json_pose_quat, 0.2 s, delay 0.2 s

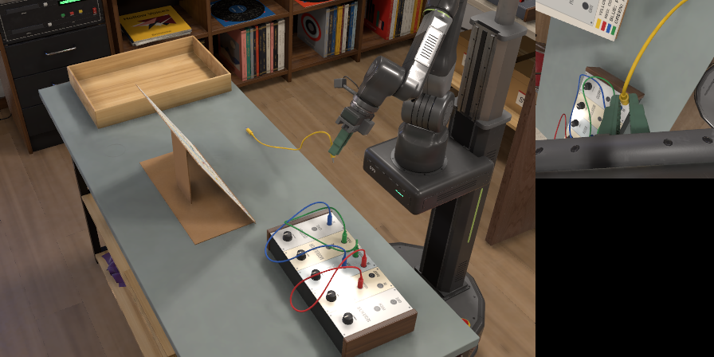R 405 48 1086, 51 -8 -86, -80 -42 -43, 11. Base. Camera 1241 1157 2118, -39 -67 -63, -87 50 0
{"arm": {"position": [0.405, 0.048, 1.086], "rotation": [0.111, -0.807, 0.527, -0.243], "gripper": 0.011}, "base": [0.000, 0.000, 0.000]}

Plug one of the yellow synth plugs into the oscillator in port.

{"arm": {"position": [0.418, 0.179, 1.082], "rotation": [0.091, -0.906, 0.306, -0.279], "gripper": 0.000}}
